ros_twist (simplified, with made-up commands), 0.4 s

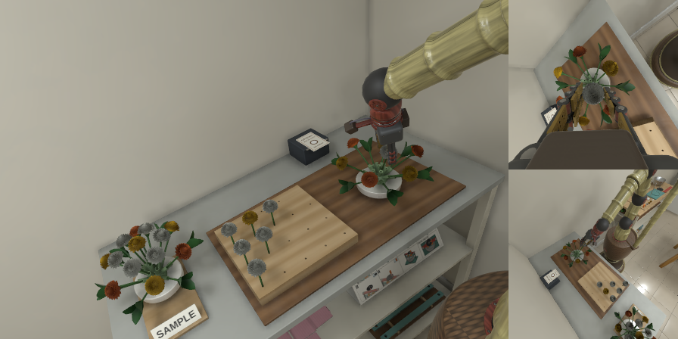R 497 42 213, 37 -30 -88, -88 20 -44, 43. Base. Camera -161 455 761, 81 -5 -59, -21 -96 -20

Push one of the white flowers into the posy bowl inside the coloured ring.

twist: {linear: {x: 0.000, y: -0.002, z: -0.001}, angular: {x: 0.00, y: 0.00, z: 0.00}}
gripper: {position: 0.034}
cmd_vel: {linear: {x: 0.000, y: 0.000}, angular: {z: 0.000}}
